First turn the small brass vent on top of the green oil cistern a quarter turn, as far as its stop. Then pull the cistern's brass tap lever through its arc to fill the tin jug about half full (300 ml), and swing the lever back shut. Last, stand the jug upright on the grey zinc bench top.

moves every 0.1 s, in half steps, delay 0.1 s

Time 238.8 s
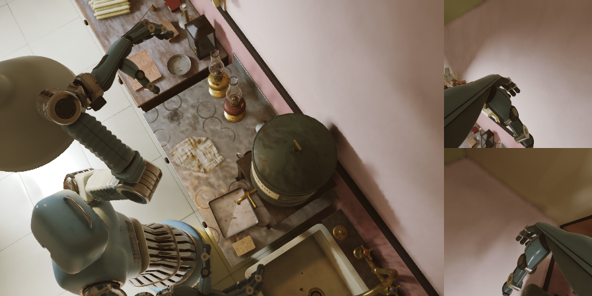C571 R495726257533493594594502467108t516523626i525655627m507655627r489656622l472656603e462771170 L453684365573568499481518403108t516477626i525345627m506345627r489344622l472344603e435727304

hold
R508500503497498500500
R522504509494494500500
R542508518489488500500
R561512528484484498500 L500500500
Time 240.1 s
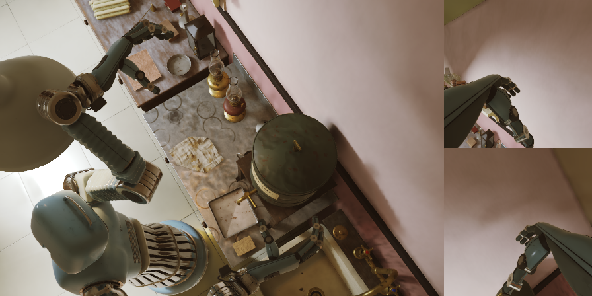C571 R532740282499532595599486505108t516523626i525655627m507655627r489656622l472656603e472781182 L453684365573568499482518403108t516477626i525345627m506345627r489344622l472344603e435727304

R555546583472486479500
R548548587474486478500
R539550589474488478500
R532550590474490475500
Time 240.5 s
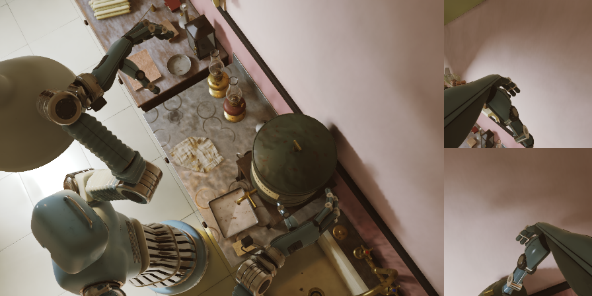C571 R543751299495551586594474521108t516523626i525655627m507655627r489656622l472656603e479782196 L453684365573568499482518403108t516477626i525345627m506345627r489344622l472344603e435727304

R527550593475492474500
R521552596475492474500
R515552595474494472500e512498574
R511552597476496471500e509496577
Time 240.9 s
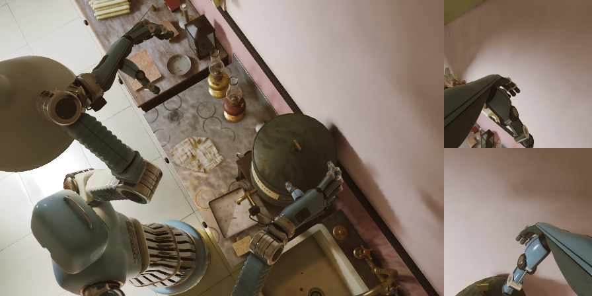C571 R549763319500567574586462534108t516523626i525655627m507655627r489656622l472656603e483783211 L453684365573568499482518403108t516477626i525345627m506345627r489344622l472344603e435727304

R507550598476496471500
R502550599474498472500
R501546595477500475500
R503540585480502478500
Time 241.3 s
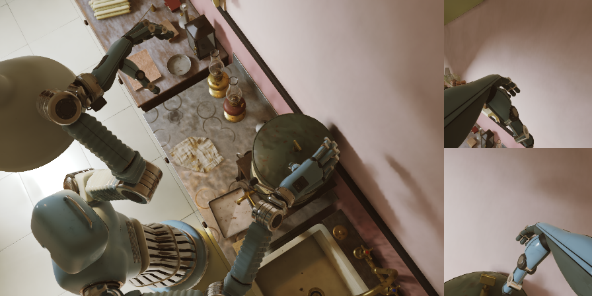C571 R552775339513579560576453545108t516523626i525655627m507655627r489656622l472656603e484782228 L453684365573568499482518403108t516477626i525345627m506345627r489344622l472344603e435727304

R508532564485504484500
R511526539492502491500
R509516519497502497500
R505506506
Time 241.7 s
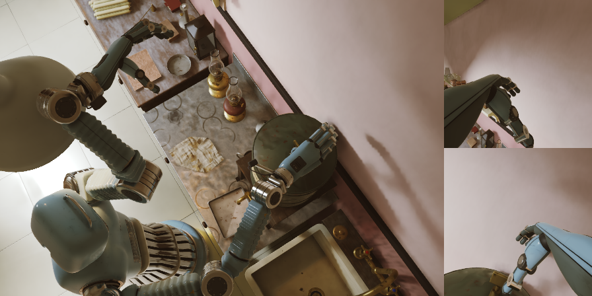C571 R554781350521582553572450548108t516523626i525655627m507655627r489656622l472656603e482782243 L453685366573568499482518403108t516477626i525345627m506345627r489344622l472344603e435727304

R501500499
hold
hold
hold
R503504503
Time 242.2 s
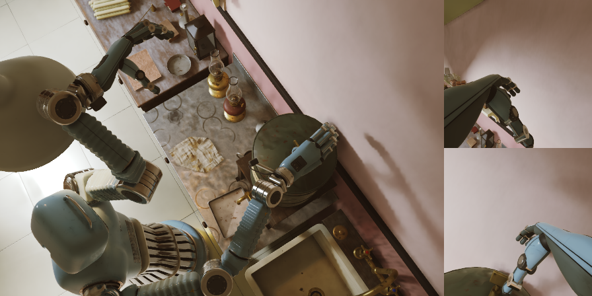C571 R555782351522582552572450548108t516523626i525655627m507655627r489656622l472656603e482783244 L453684365573568499481518403108t516477626i525345627m506345627r489344622l472344603e435727304

R510506505
R512504507
R514502509
R514500509501498499500
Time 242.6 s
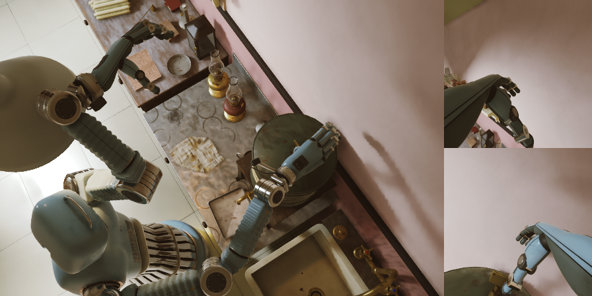C571 R557783352522582552572450548108t516523626i525655627m507655627r489656622l472656603e481782247 L453684365573568499481518403108t516477626i525345627m506345627r489344622l472344603e435727304

R514498509503498497500
R517498512504498496500
R519498518504500496500
R516498523506500495500t499502500
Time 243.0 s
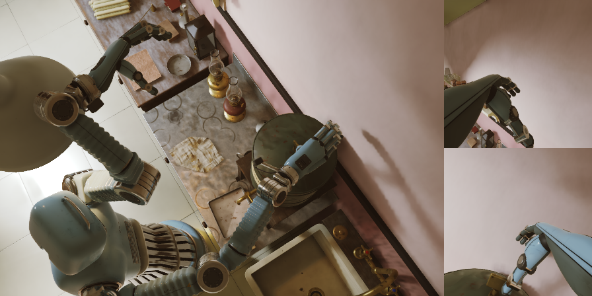C571 R558783353522581554571449548108t517521626i525655627m507655627r489656622l472656603e480781250 L452684364573568499482518403108t516477626i525345627m506345627r489344622l472344603e435727304

R510498526506500495500
R505498528506498495500
R500498530506498495500
R498498532509500495500
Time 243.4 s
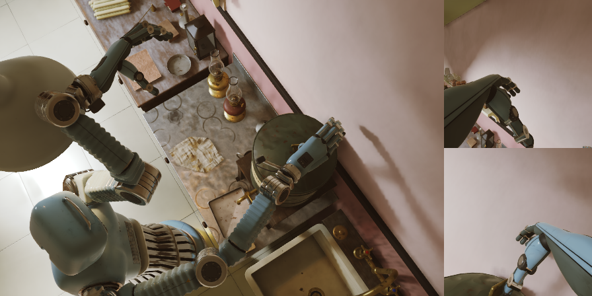C571 R560783355523580555570447548108t515523626i525655627m507655627r489656622l472656603e478780254 L453684364573568499481518403108t516477626i525345627m506345627r489344622l472344603e435727304

R493496534t502501500
R493498531507500496500t504501501
hold
Rt506500501
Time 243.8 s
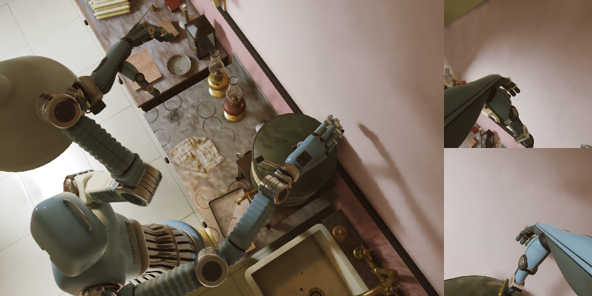C571 R559782356524578558568444548108t512523626i525655627m507655627r489656622l472656603e478781254 L454684363573568499481518403108t516477626i525345627m506345627r489344622l472344603e435726304

R498500527t507502501
Rt508503501
Rt509503501
Rt510503501
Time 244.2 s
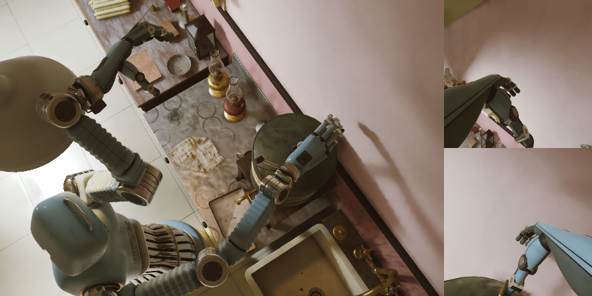C571 R559782357524578558567444548108t512521626i525655627m507655627r489656622l472656603e478781254 L454684364573568499481518403108t516477626i525345627m506345627r489344622l472344603e435726304

R504498524507504502500
R508498523510504505500t509502501 L498502516
R508496523513502505500
R505494523511502503500t507502501
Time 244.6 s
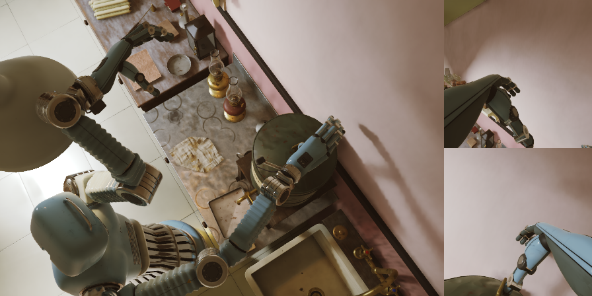C571 R560783356523578558568444548108t516523626i525655627m507655627r489656622l472656603e478781254 L453684363573568499481518403108t516477626i525345627m506345627r489344622l472344603e435726304

R502494526511504503500
R499494531
R496496534
R495496535507504502500t506504501
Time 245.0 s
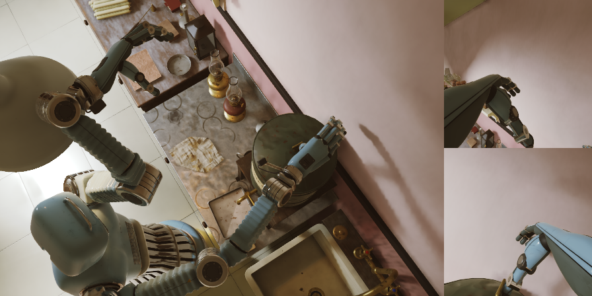C571 R560782356521576561569444546108t517521626i525655627m507655627r489656622l472656603e478781254 L454684363573568499481518403108t516477626i525345627m506345627r489344622l472344603e435726304

R495496535
hold
Rt506504501
hold
R498494532t503509500i500493500m500493500r500493500l500496503
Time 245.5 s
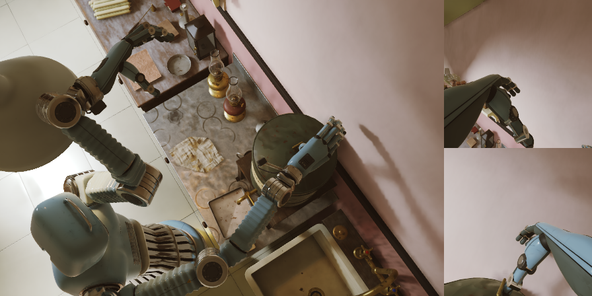C571 R560782356521576561569444546108t516522626i525655627m507655627r489656622l472656603e478781254 L454684363573568499481518403108t516477626i525345627m506345627r489344622l472344603e435726304

R499494523508504500500t501510503i500488500m500488500r500488500l500491503
R501492510t501511501i500488500m500488500r500488500l500491502
R503482497t502512501i500488500m500488500r500488500l500488500
R499476482504504502500t503509500i500488500m500488500r500488500l500489499
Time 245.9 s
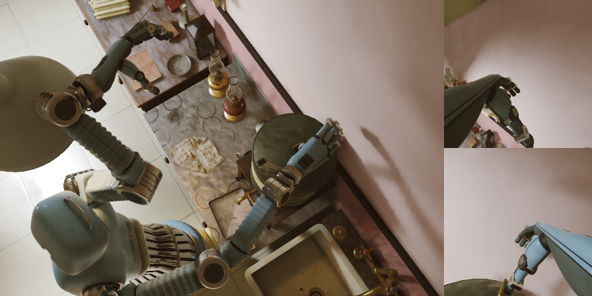C571 R559782356521576562569444546100t513527627i525643627m506643627r489644622l472646607e479783253 L453684365573568499482518403108t516477626i525345627m506345627r489344622l472344603e435726304

R487476460503502506500t503511500i500488500m500488500r500488500l500489500e518504440
R475486433498500510500t502510499i500488500m500488500r500488500l500489500
R462508409495498513500t501510499i500488500m500488500r500488500l500488500
R454524401495496515500t500508500i500488500m500488500r500488500l500489500
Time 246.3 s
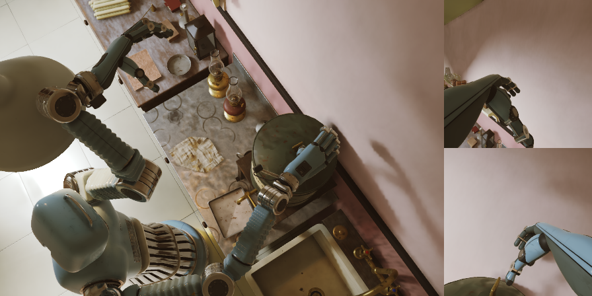C571 R555779347517577562571447546071t516541627i525628627m506628627r489628622l472631607e483784241 L453684366573568499482518403108t516477626i525345627m506345627r489344622l472344603e435727305

R450534402494494517500t500512500i500490500m500489500r500489500l500490500
R447536410491494517500t500512500i500495500m500495500r500495500l500495500
R441536416492494515500t500512500i500497500m500496500r500497500l500497500
R438536419492494515500t500501500i500499500m500499500
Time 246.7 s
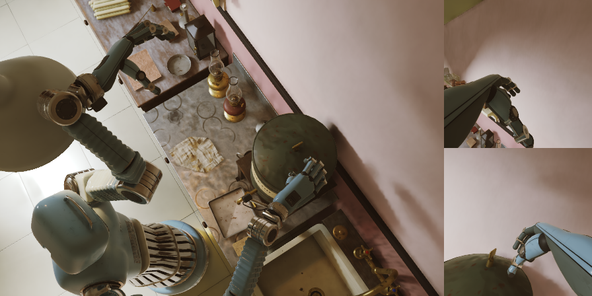C571 R545786325508581559575457550046t516554628i525617627m506617627r489617622l472620606e484789217 L454684365573568498481518403108t516477626i525345627m506345627r489344622l472344603e435727304

R436540420492494515500t500503500i500495500m500497500
R433540420495496515500t500504499i500499500m500499500e471504407
R430544426497498514500t500504499e465506410
R424548434498500513500t500505499m500501500
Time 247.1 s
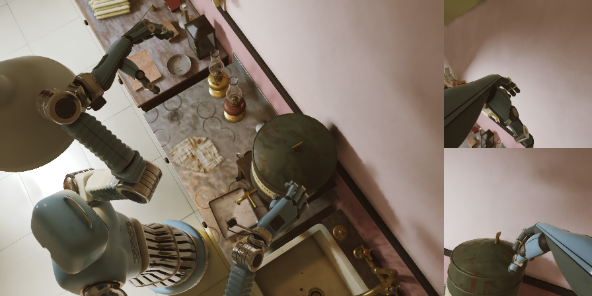C571 R532793310499583556578465552040t516558628i525614627m506615627r489616622l472619606e479792196 L453684365573568499481518403108t516477626i525345627m506345627r489344622l472344603e435726304

R417552441498502513500t500503500i500498500m500499500
R417550446500502511500i500501500m500501500
R425546449497502511500i500501500
R438538454495500513500m500501500
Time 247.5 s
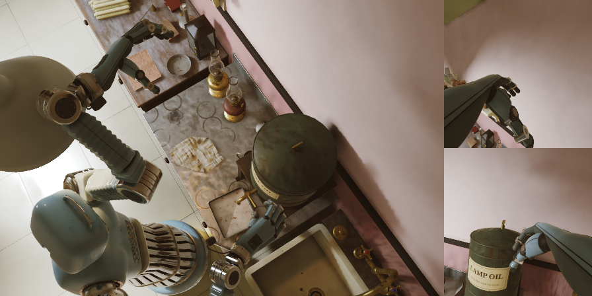C571 R514804296493582557582472550035t517563627i525614627m506615627r489616622l472619606e470797180 L453684365573568499481518403108t516477626i525345627m506345627r489344622l472344603e435726304

R456528462495500510500
R470518474497498508500
R485510487498498504500
R494504497
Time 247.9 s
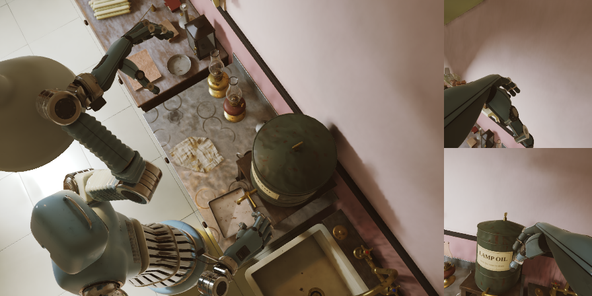C571 R505809288488583555583478551036t517563627i525615627m506615627r489616622l472619606e463796171 L453684365573568499481518403108t516477626i525345627m506345627r489344622l472344603e435726304

hold
hold
hold
L500500503
L504500513501498499500
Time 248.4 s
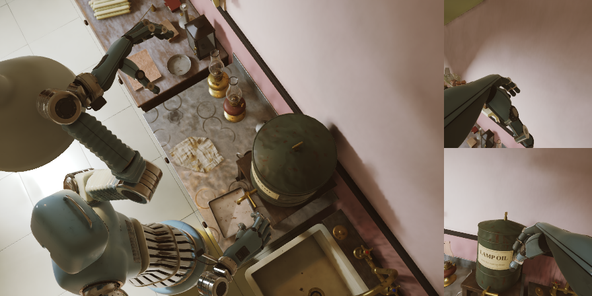C571 R505810288488583555583478551036t517563627i525615627m506615627r489616622l472619606e463796171 L453684365573568499481518403108t516477626i525345627m506345627r489344622l472344603e435726304

L512500527504494496500e512514522
L518500540506492495500e520524533
L524502552509490495500e524530540
L526502560512488492500e528538550
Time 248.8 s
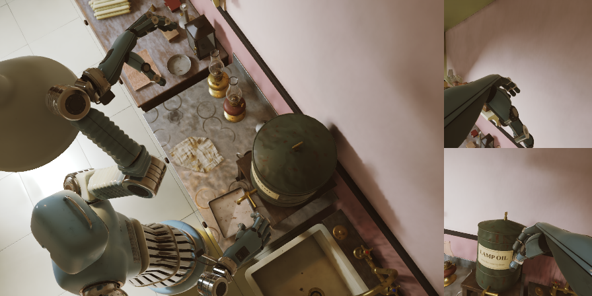C571 R505810288488583555583478551036t517563627i525615627m506615627r489616622l472619606e463796171 L457684372575566504486522403108t516477626i525345627m507345627r489344622l472344603e438729308

L529502566514486492500e531548559
L534504572519486491500e530556565
L540508575522486491500e529568572
L546512575524488491500e524578579
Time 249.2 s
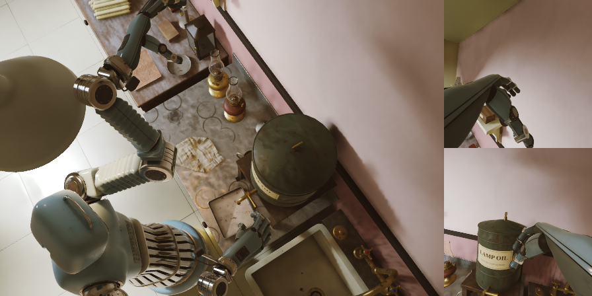C571 R505810288488583555583478551036t517563627i525615627m506615627r489616622l472619606e463796171 L464685387577560520498534406108t516477626i525345627m507345627r489344622l472344603e444739321

L553518571526492492500e517588585
L559526566528494495500e508596588
L566536556531498498500e497602590
L576548546533504500500e484610591
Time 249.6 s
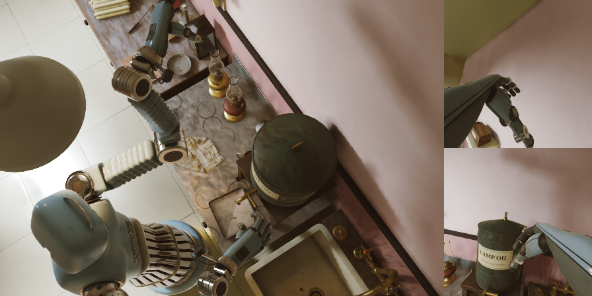C571 R505810288488583555583478551036t517563627i525615627m506615627r489616622l472619606e463796171 L476689403577552536505552415108t516477626i525345627m507345627r489344622l472344603e447757339

L585564538530512502500e473610585
Re500498500 L592584529527518508500e459612582
L596606517524522511500e445610579
L596630509518528513500e434604573
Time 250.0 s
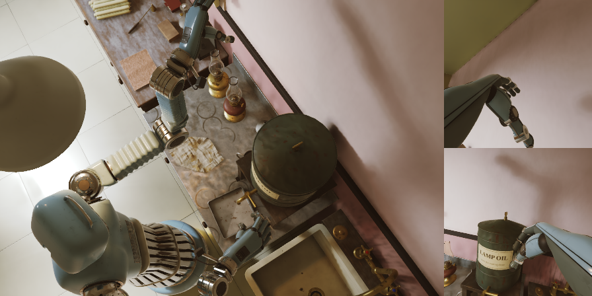C571 R505810288488583555583478551036t517563627i525615627m506615627r489616622l472619606e463796171 L495704410578547540495569428108t516477626i525345627m507345627r489344622l472344603e442780357

L590652503511532517500e421600565
L581672496504534521500e416588557
L567688492496534523500e412576549
L550696489488534522500e408568542
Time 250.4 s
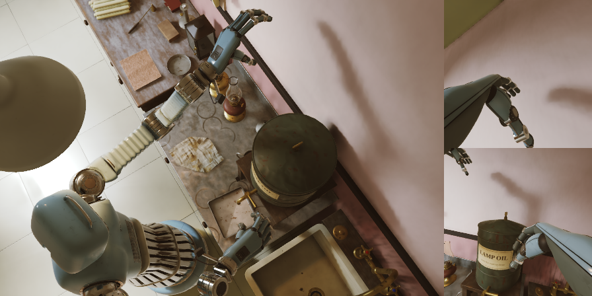C571 R505810288488583555583478551036t517563627i525615627m506615627r489616622l472619606e463796171 L514739410579556526470571437108t516477626i525345627m507345627r489344622l472344603e426801371

L530700485482532525500e407556535
L513696482479528525500e410544530
L498686483475524523500e413534524
L485674484474520522500e422524519
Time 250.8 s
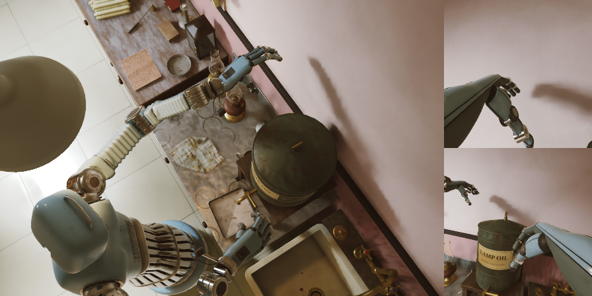C571 R505810288488583555583479551036t517563627i525615627m506615627r489616622l472619606e463796171 L519782406571571501445556438108t516477626i525345627m507345627r489344622l472344603e406814379

L476654484474514519500e429516515
L471632483475512518500e440510512
L471606486478508515500e450506508
L473582489484506512500e462502506
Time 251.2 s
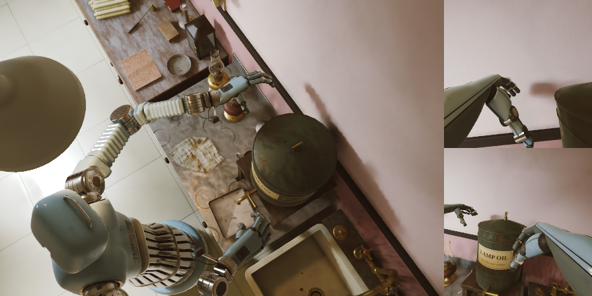C571 R505810288488583555583479551036t517563627i525615627m506615627r489616622l472619606e463796171 L514815401560578480432536436108t516477626i525345627m506345627r489344622l472344603e391819382

L479558492488504508500e474500505
L487532495494502505500
L494512497
L499502499499500501500
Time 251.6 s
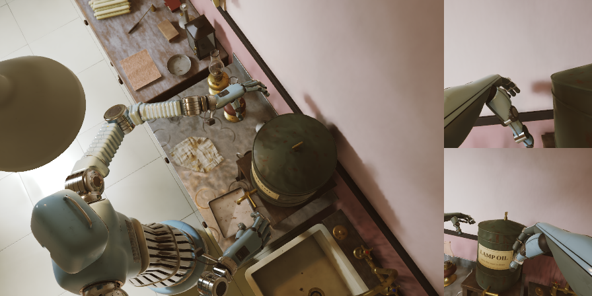C571 R505810288488583555583478551036t517563627i525615627m506615627r489616622l472619606e463796171 L510825400555579473429528435108t516477626i525345627m506345627r489344622l472344603e385820383

hold
L500498500
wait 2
R500502500 L500500500
R500508500e501512501 L500508500e503514497
